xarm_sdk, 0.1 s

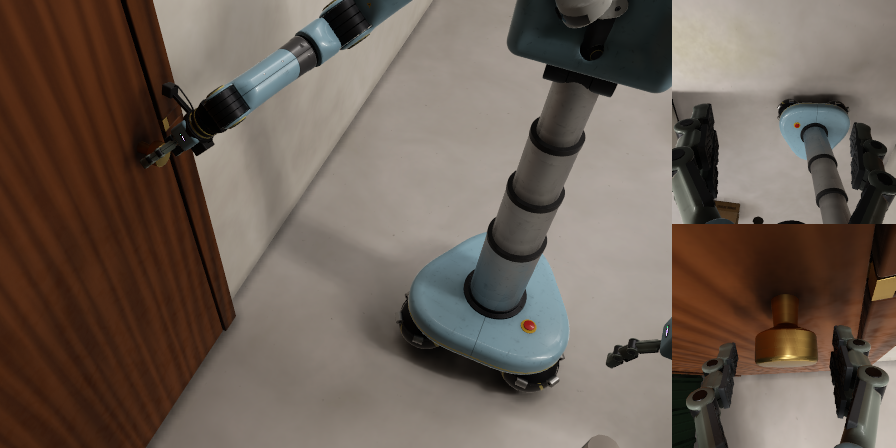R 467 -759 979, 24 -70 -67, -94 0 -33, 79. L 614 241 1106, 0 0 -100, 0 -100 0, 104. Camera 1131 -18 1934, -55 -26 -79, -43 90 0
right.set_servo_cartesian([467.2, -759.0, 979.5, -153.5, -41.7, -108.1])
right.set_gripper_position(644)
left.set_servo_cartesian([614.4, 240.7, 1105.6, -179.9, 0.0, 0.0])
left.set_gripper_position(850)

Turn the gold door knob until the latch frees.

right.set_servo_cartesian([470.1, -769.0, 968.9, -153.5, -41.7, -107.6])
right.set_gripper_position(634)
left.set_servo_cartesian([614.0, 240.9, 1105.7, -180.0, 0.0, 0.0])
